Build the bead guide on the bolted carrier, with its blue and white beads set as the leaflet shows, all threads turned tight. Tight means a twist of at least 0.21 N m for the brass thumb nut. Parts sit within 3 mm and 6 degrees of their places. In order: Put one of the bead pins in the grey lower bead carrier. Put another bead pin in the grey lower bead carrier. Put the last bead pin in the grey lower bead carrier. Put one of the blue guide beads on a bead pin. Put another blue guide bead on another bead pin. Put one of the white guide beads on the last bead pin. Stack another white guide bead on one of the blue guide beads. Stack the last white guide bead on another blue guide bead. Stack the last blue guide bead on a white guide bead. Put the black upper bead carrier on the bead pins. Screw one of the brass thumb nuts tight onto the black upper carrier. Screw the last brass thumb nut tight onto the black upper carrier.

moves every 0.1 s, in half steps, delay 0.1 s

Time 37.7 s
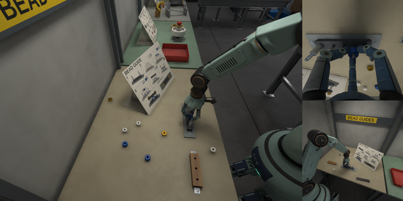C545 R553660377500600500442500419022t500483646i518510646m483509646e603533344

R500528500
R500514500
hold
R500500500
hold
Rt500507497i489494495m511495495
Rt500502499i496498498m504498498
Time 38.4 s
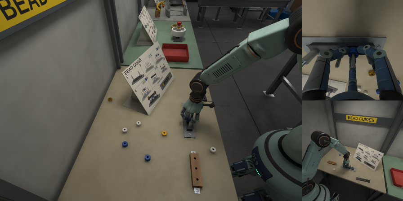C545 R553666376500600500442500419022t500483646i517510646m483510646e600536346

Rt500499500i501501500m499500500
Rt500497500i503502500m497501500
Rt500495500i504502500m496502500
Rt500490500i507504500m493504500
Rt500492500i504502500m495503500
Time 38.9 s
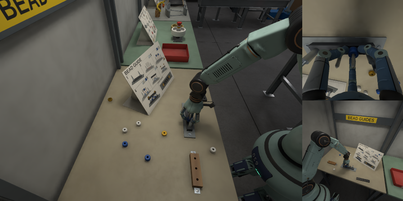C545 R553665376500600500442500419028t500480646i520512646m480511647e600535346

hold
R500498500
R500484500
R500464500
R500438500
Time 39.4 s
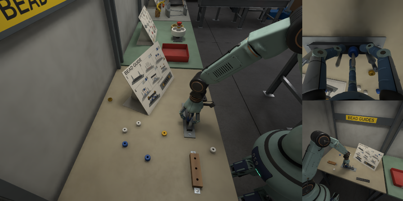C545 R553664377500600500442500418040t500472646i524514647m475514647e600535345

R497418498
R485420484
R466436468498498499500
R444472452
R430506439500496500500
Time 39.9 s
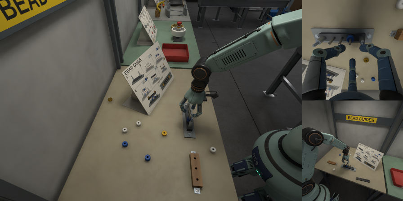C545 R551647374500600500442500418040t500472646i524514647m475514647e609528339

R427524434500496500500
R427528434500496500500
R427530434
R427530434499498502500
R427528434499496502500
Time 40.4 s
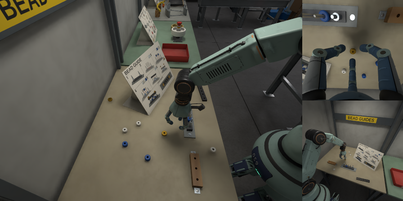C545 R532649358501600501445501416040t500472646i524514647m475514647e596535335

R427528434
R427528434499498502500
R427528434499496502500
R428528435
R430528437499498502500
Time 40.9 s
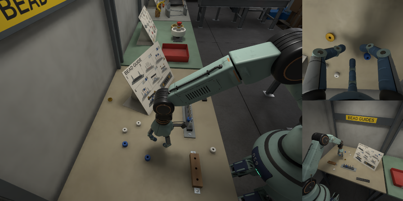C545 R510658338501600500448501415040t500472646i524514647m475514647e582548329

R438528445499498502500
R452526458
R472524474499498502500
R487520488
R495512496
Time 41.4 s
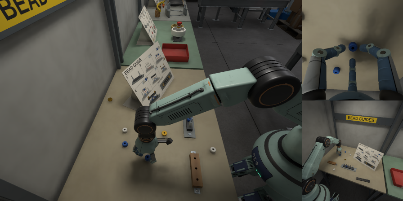C545 R496665325501600500449500414040t500472646i524514647m475514647e572561324

hold
hold
hold
R502502501
R503504502
R503508502
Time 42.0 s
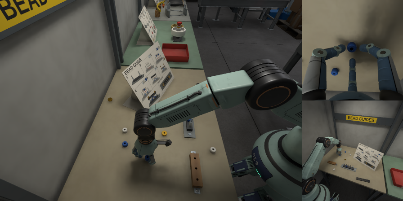C545 R495667324500600500449500414040t500472646i524514647m475514647e571562323

R503510502
R502510501
R500510500
R500510500
R500510500
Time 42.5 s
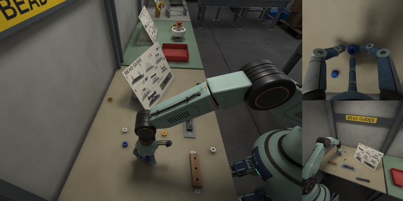C545 R496669325500600500449500414040t500472646i524514647m475514647e571563324

R500510500
R500510500
R500508500
hold
hold
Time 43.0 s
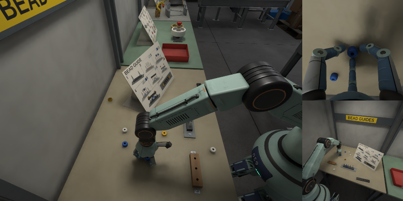C545 R496672325500600500449500414040t500472646i524514647m475514647e570564324

hold
Rt500504500i496498500m505498500
hold
Rt500504500i496498500m505498500
Rt500504500i496498500m505497500
Rt500504500i496498500m505497500
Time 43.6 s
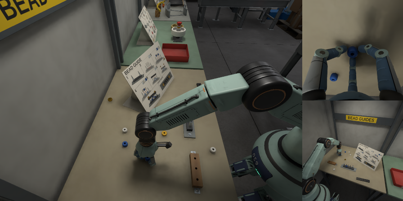C545 R496672325500600500449500414031t500476646i520512647m480512647e570564324

Rt500504501i496497500m505497500
Rt500504501i496497500m505497500
Rt500502499i496498498m504497498
Rt500506496i491495495m509495494
Rt500510494i486492492m514492491
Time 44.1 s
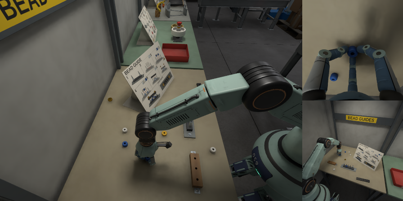C545 R496672325500600500449500414024t500479647i518510647m484509647e570564324

R502492501
R502474501m513493494
R515458516t500509496i487494493
R538454543502502501500
R558456567
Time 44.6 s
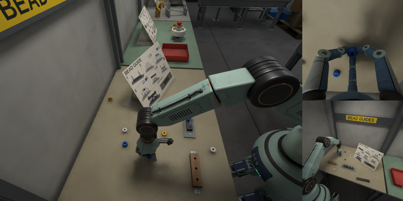C545 R498666327500600500449500414022t500480646i517509646m484509646e572560324

R566464575500502500500
R568472577500504497500
R570472578
R568472579501502498500
R568474577500504500500
